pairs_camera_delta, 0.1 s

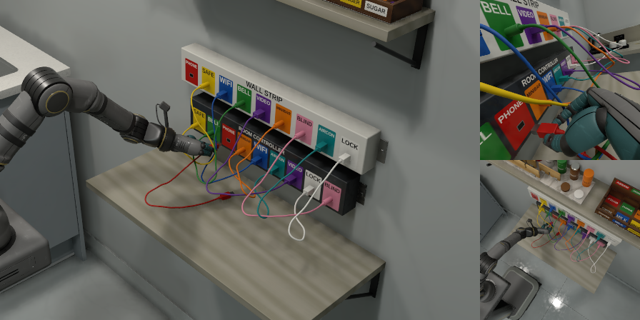R -77 -32 1855, 60 9 79, 70 41 -58, 6, tips 13 25 104, 13 49 105, 6 38 53. Base. Camera 1139, 3 -83 -55

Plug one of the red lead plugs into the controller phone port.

position x=+0 y=+0 z=+0 grip=-6 thumb thumb_x=+0 thumb_y=+7 thumb_z=-2 index index_x=+1 index_y=-7 index_z=-2 middle middle_x=+0 middle_y=-1 middle_z=+0 | base forward=+0 left=+0 turn_left=+0.0
